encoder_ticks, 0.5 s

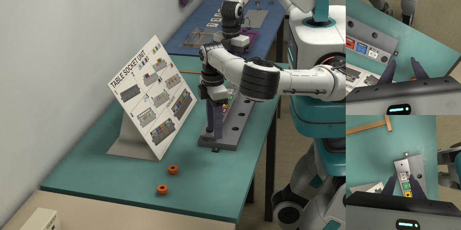R joints 131 61 -124 132 -74 79 10, 330 -240 100, 1 1 -100, -81 59 0, 43. L joints 115 39 -108 115 -73 81 90, 393 147 104, 0 0 -100, -32 95 0, 54. Torso joints 330. Base. Camera 375 1555 965, 9 -87 -49, -100 -7 -7
3542,2737,635,3553,1208,2944,2165,43,3354,2494,822,3358,1215,2970,3076,54,330,0,0,2048

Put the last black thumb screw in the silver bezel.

3575,3112,670,3548,1101,3199,1508,46,3353,2344,802,3263,1246,2916,3605,51,330,0,0,2048
